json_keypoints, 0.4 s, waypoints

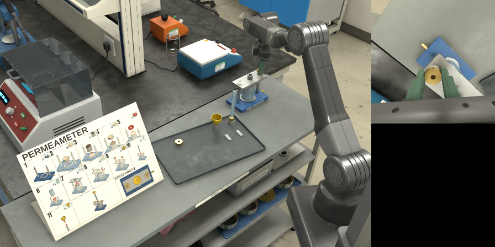R 724 131 146, 0 0 -100, -99 11 0, 27. Base. Camera -779 572 1140, 76 -6 -65, -7 -100 1
{"arm": {"points": [723.6, 130.7, 265.5, 747.2, 128.4, 145.5, 700.3, 133.5, 145.5]}, "base": [0.0, 0.0, 0.000]}

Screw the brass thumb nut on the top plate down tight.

{"arm": {"points": [724.3, 131.2, 265.9, 735.6, 114.5, 145.8, 712.2, 148.3, 146.0]}, "base": [0.9, -0.1, 0.001]}
